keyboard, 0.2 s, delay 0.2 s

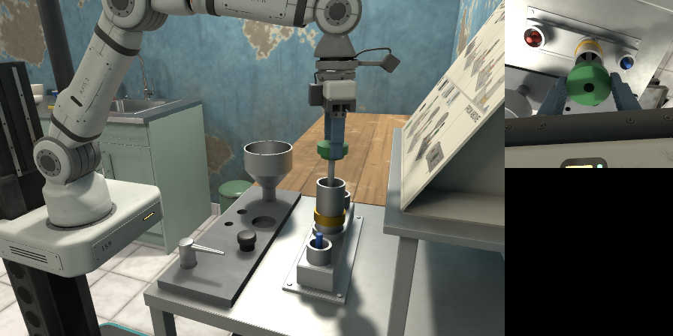R 141 185 595, 0 100 0, -4 0 -100, 55. Camera 417, -1 35 94, 100 4 0

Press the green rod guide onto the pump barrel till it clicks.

> f18 x10
